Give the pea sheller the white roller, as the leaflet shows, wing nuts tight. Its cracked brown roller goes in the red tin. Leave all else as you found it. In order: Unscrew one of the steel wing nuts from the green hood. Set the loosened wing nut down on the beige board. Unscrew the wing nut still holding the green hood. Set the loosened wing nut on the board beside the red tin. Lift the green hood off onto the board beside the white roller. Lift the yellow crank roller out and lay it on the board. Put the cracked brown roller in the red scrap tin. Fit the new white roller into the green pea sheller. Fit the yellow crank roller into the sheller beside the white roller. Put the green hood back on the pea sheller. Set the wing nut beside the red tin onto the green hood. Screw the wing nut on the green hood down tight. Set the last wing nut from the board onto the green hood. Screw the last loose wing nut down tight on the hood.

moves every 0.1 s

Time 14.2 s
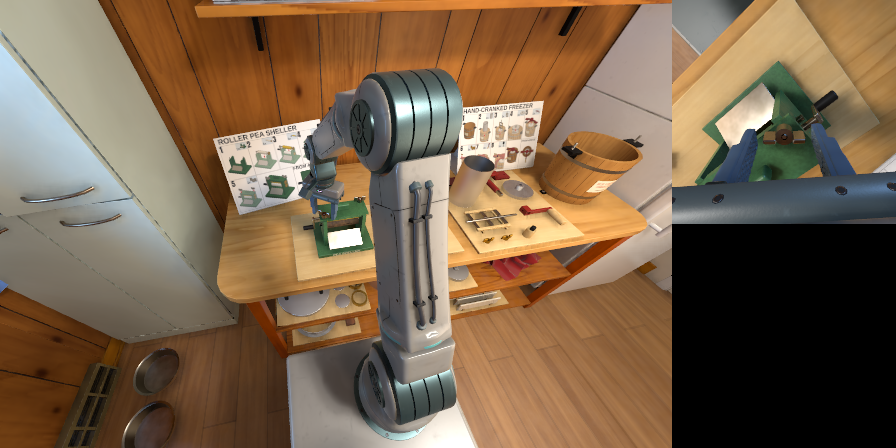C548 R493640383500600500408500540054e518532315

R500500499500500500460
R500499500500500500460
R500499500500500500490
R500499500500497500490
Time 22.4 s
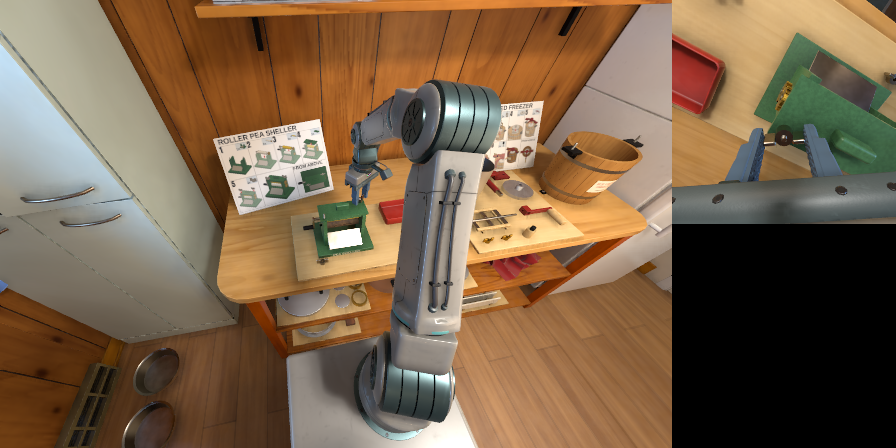C548 R522641402500600500435500424039e537539327

hold
hold
R499500500500500500515
hold
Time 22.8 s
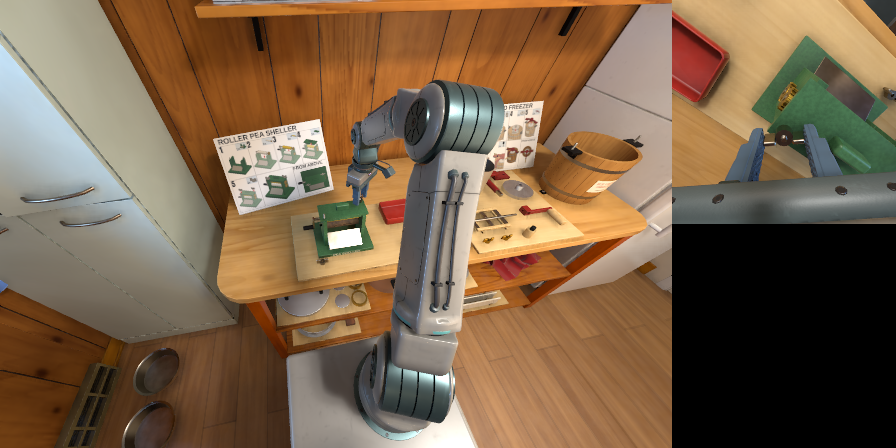C548 R522641402500600500441500419047e538539327

hold
hold
hold
R495498504
R490495508
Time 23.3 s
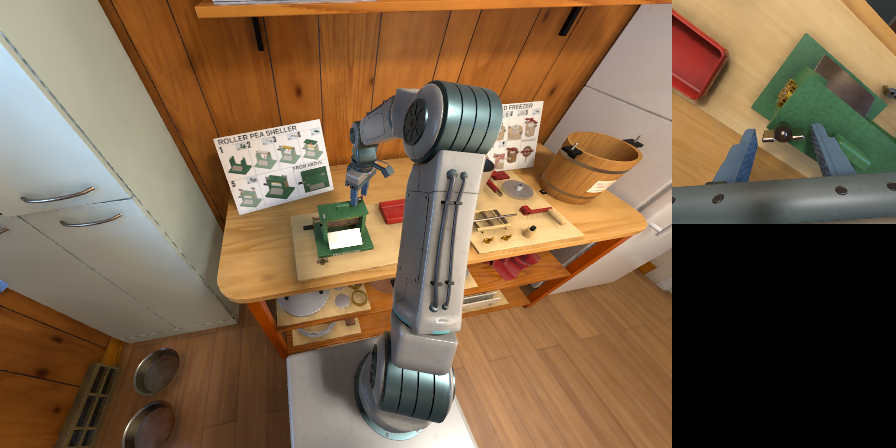C548 R520641403500600500441500419054e537540327

R492494512
R501495512
R515497503500503500500
R525498491500506500500
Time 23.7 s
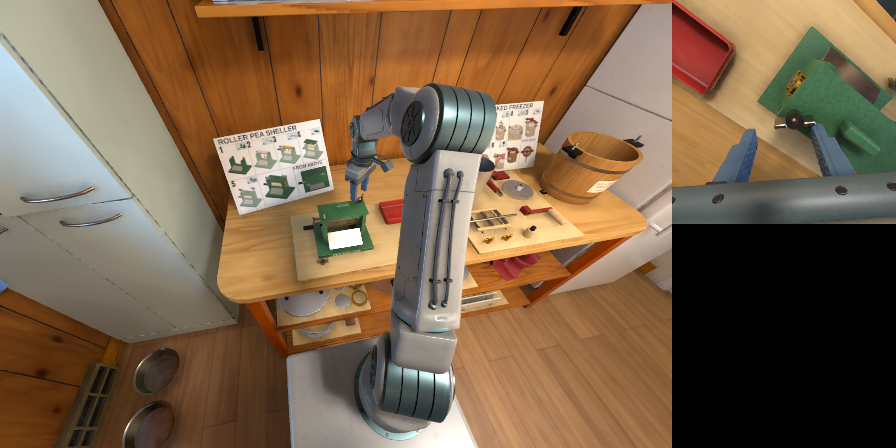C548 R522639405500600500439499420054e537541329

R530498487500508500500
R530499492500508500500
R522500508500508500500
R513500522500508499500
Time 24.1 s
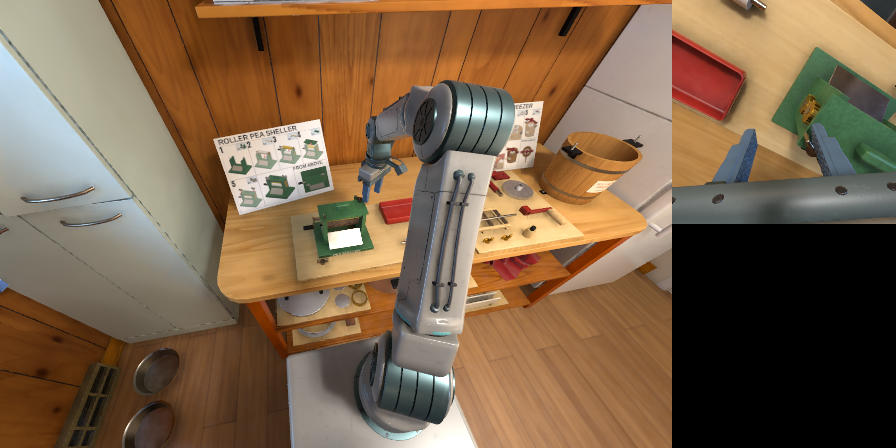C548 R532639405499600500431499428054e541539326

R500500526500508499500
R488501521500508500500
R479500512500508500500e494507510
R477500507501508500500
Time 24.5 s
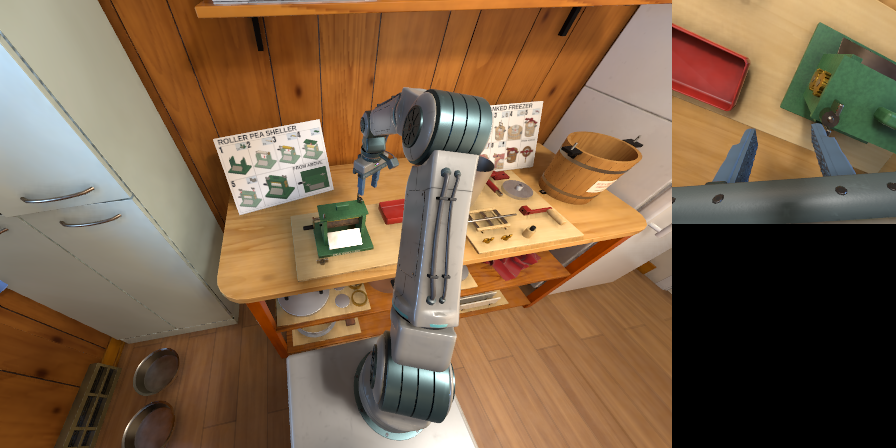C548 R528639412500600499423500436054e539544332

R480500492501508500500
R486499477500508500500
R497499470500509500500
R509499473500508501500
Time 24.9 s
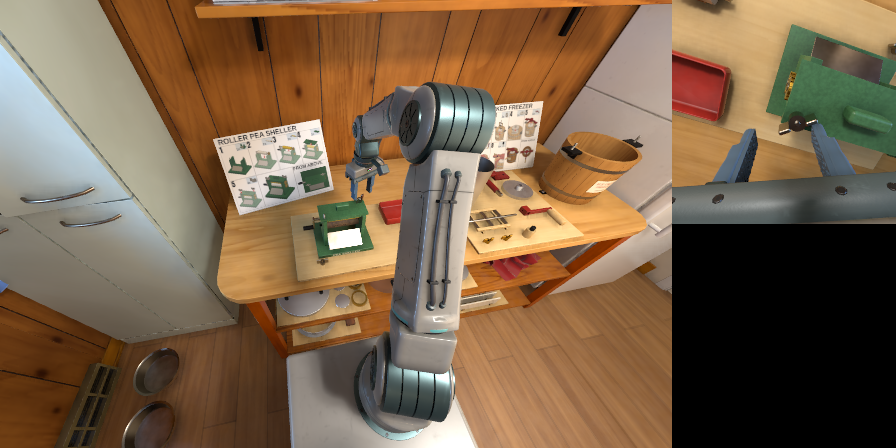C548 R524639404500600501416501445054e537540328

R520500479500508501500
R525500485499508500500
R523500501499508500500
R520500517499508500500
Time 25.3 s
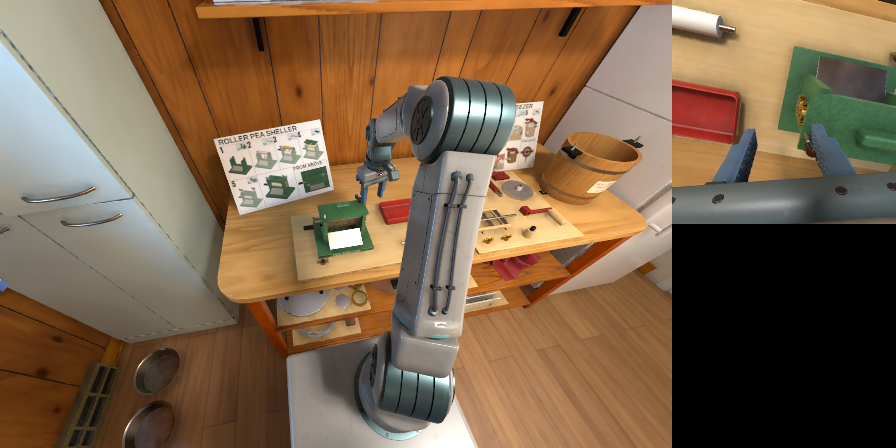C548 R533639401500600500411500455054e539537324

R510500525500508500500
R497500524500508499500
R485499519501508499500
R480500514501508500500
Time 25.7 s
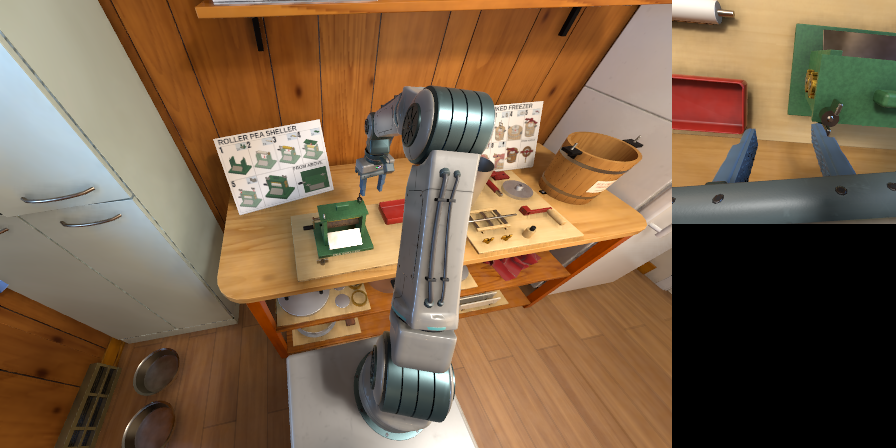C548 R531639410500600500406500465054e538542330

R479500499500508500500
R479500482500508500500
R487499472500508500500
R500499471500508501500
